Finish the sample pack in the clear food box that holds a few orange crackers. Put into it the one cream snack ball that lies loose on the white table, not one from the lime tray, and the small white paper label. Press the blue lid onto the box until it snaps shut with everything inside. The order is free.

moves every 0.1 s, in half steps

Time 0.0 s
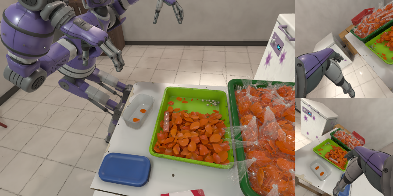C542 R459564363500600500598500479096t515488623i521606624m504606625r487607622e389572369 L516570458500600500402500521096t515512623i521394624m504394625r487393622e504540536

hold
Rm500498500
Ri498500500m500481499r500489501
Ri496500500m500456485r500458494
Ri495500500m502444462r502436467
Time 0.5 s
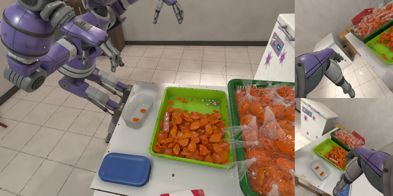C542 R459564363500600500598500479086t515488623i518605624m504573618r487578620e389572369 L516570458500600500402500521096t515512623i521394624m504394625r487393622e504540536

Rm502458456r503448447
Ri498500500m502482468r502477457
Rm501496486r501496478
Rm500499494r500499493
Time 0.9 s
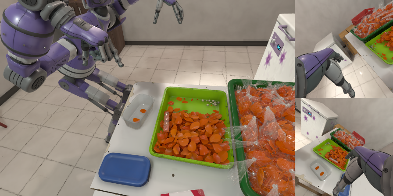C542 R459564363500600500598500479072t515488623i516605624m506544579r490540572e389572369 L516570458500600500402500521096t515512623i521394624m504394625r487393622e504540536

Ri500499500m500500496r500500495 L500500500
R512506507497500501500t500506501i499494501m500500497r500501496 L501500513
R528518520494498501500t500511501i499489501 L506500532
R550530536492496502500t500512501i500485498 L513500558
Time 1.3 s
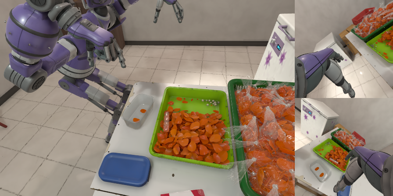C542 R463566365499600497598500480059t515496624i515596625m506544575r490540566e390572369 L516570463500600500402500521096t515512623i521394624m504394625r487393622e504540539

R571542549488496504500t500511499i500486493 L518500580
R584552558487496506500t500511494i500487486 L519500590
R591556562485496505500t500513486i501489485 L520500588e488514587
R593558566482496505500t500511484i501490490 L516500572
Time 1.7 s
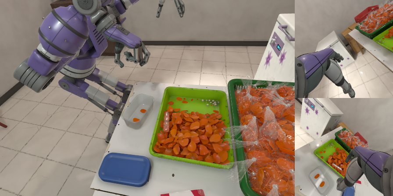C542 R482577378495599486599502483034t516512615i516578610m506544575r490540566e400571367 L521570481500600500402500521096t515512623i521394624m504394625r487393622e504544557

R595558567482494505500t501509488i501497496 L510500549
R593556563485494505500t500504494i500497499e596490497 L506500525e495506518
R591556562485496505500t500503498 L503500514
R591556562483496504500 L502500508
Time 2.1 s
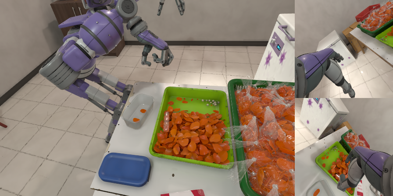C542 R502590392491596473599505486026t516518607i516574608m506544575r490540566e422569366 L522570487500600500402500521096t515512623i521394624m504394625r487393622e502546564

R593558566483494504500t501505499i501496499m500500498r500500499
R592558565483494504500t501502500i500500499m500500499r500500501e610494531 L502500501
R593558566483494504500i500501500r500500501e609494540 L500500500
R596558565483494504500m500500501e610486555
